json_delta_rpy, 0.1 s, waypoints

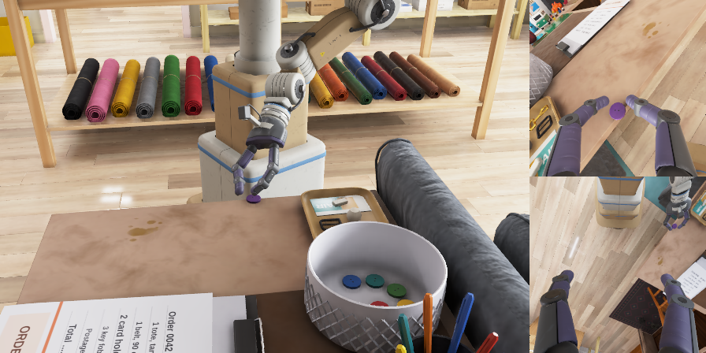R 347 2 438, 0 0 -100, 0 100 0, 126, tips 0 -74 146, 0 74 147. L 251 309 25, 71 43 -57, 26 -90 -35, 24, tips 0 20 146, 0 -20 147. Camera 727 1023 538, -51 -70 -49, -81 59 0

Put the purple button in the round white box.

{"right": {"position": {"x": 0.3, "y": 0.5, "z": 0.6}, "rotation": {"roll": 0.0, "pitch": -0.1, "yaw": 0.0}}, "left": {"position": {"x": -3.2, "y": -7.6, "z": -6.0}, "rotation": {"roll": 13.6, "pitch": 5.0, "yaw": -10.6}, "grip": 0.20, "thumb": {"thumb_x": 0.0, "thumb_y": 0.1, "thumb_z": 0.0}, "index": {"index_x": 0.0, "index_y": -0.1, "index_z": 0.3}}}
